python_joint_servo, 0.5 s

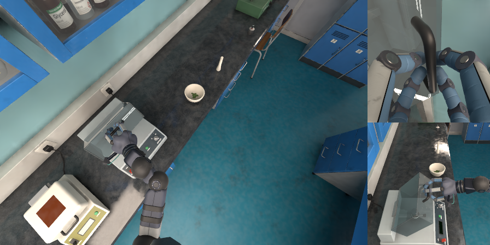R joints -27 -3 110 -59 -32 61, 236 399 1159, 18 91 -37, 74 13 66, 16, tips 0 -15 147, 15 0 146, 0 17 147, -15 0 146. Torso joints 630. Base. Camera 246 32 1774, 30 21 -93, 58 -81 0
arm.servo_j([-0.478, -0.048, 1.923, -1.031, -0.558, 1.062])
arm.gripper.move(0.016)
arm.move_thumb(0.000, -0.015, 0.147)
arm.move_index(0.015, 0.000, 0.146)
arm.move_middle(0.000, 0.017, 0.147)
arm.move_ring(-0.015, 0.000, 0.146)
torso.move(0.630)
base.move(0.000, 0.000, 0.000)

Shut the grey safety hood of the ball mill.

arm.servo_j([-0.288, -0.116, 1.601, -1.062, -0.345, 0.700])
arm.gripper.move(0.014)
arm.move_middle(-0.002, 0.014, 0.146)
arm.move_ring(-0.015, 0.000, 0.147)
